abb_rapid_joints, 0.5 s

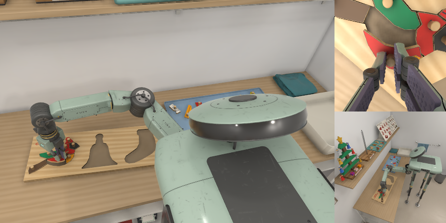R joints -21 106 -89 78 -74 94 56, 508 514 63, 0 0 -100, 69 -72 0, 11. Torso joints 504. Base. Camera -183 288 976, 66 -22 -72, -26 -96 6
MoveAbsJ [-20.7,105.9,-88.8,78.5,-74.4,94.4,56.3], vmax, fine, tool0;
g_MoveTo 10.6;
Set_torso [504.5];
Set_base [0.0,0.0,0.0];

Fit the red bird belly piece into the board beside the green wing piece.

MoveAbsJ [-20.8,105.7,-88.9,78.6,-74.6,94.0,56.5], vmax, fine, tool0;
g_MoveTo 7.7;
